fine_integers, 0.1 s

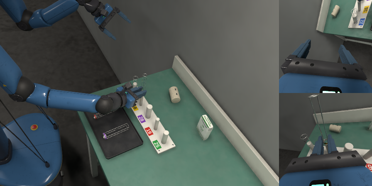R 676 -254 972, 86 41 -31, 43 -90 0, 18. L 638 15 1125, 71 -25 -66, -71 -21 -68, 94. Camera 367 -1010 1924, 24 60 -76, 96 -28 8
67596,-25390,97208,-22923,-5234,-16624,1808,63804,1482,112479,-19439,17408,-10935,9400

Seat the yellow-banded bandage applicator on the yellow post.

67702,-25339,96582,-22923,-5236,-16623,1317,63806,1476,112478,-19439,17408,-10935,9400
